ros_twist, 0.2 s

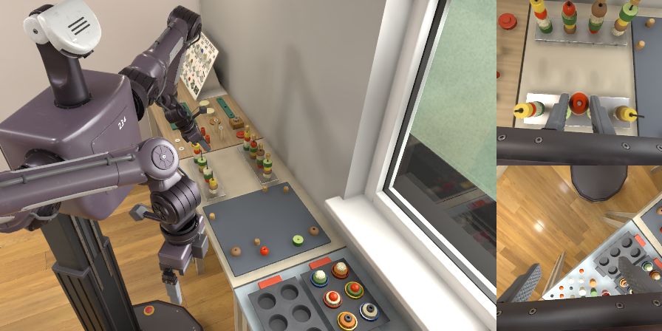R 389 -212 478, 0 0 -100, 0 100 0, 110. L 120 563 170, 40 30 -86, 59 -80 0, 30. Base. Camera 636 -639 1166, -21 73 -65, 96 27 0

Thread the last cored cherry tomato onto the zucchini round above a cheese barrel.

right_twist: {linear: {x: 0.000, y: 0.000, z: 0.000}, angular: {x: 0.00, y: 0.00, z: 0.00}}
right_gripper: {position: 0.110}
left_twist: {linear: {x: -0.116, y: 0.052, z: -0.010}, angular: {x: -0.01, y: -0.01, z: 0.14}}
left_gripper: {position: 0.026}
cmd_vel: {linear: {x: 0.000, y: 0.000}, angular: {z: 0.00}}
